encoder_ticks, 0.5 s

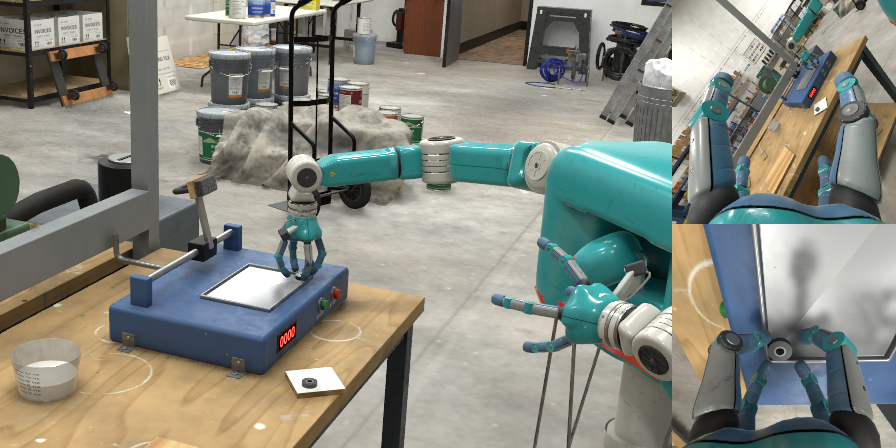R joints 15 80 -18 70 -98 84 -101, 367 -672 101, 0 0 -100, -1 -100 0, 41, tips 0 -27 123, 27 0 123, 0 27 123, -27 0 123. L joints 13 29 -3 140 -90 62 -120, 326 102 337, 21 -97 -7, -97 -20 -11, 126, tips 0 73 123, 73 0 123, 0 -73 123, -73 0 123. Torso joints 562. Camera 1081 1111 813, -39 -87 -30, -92 39 5
2223,2959,1842,2849,937,3000,895,41,0,-27,123,27,0,123,0,27,123,-27,0,123,2200,2382,2016,3640,1026,2751,684,126,0,73,123,73,0,123,0,-73,123,-73,0,123,562

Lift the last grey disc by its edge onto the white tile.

2242,2951,1833,2838,930,3005,894,41,0,-27,123,27,0,123,0,26,123,-28,0,123,2201,2382,2016,3640,1026,2751,684,126,0,73,123,73,0,123,0,-73,123,-73,0,123,562
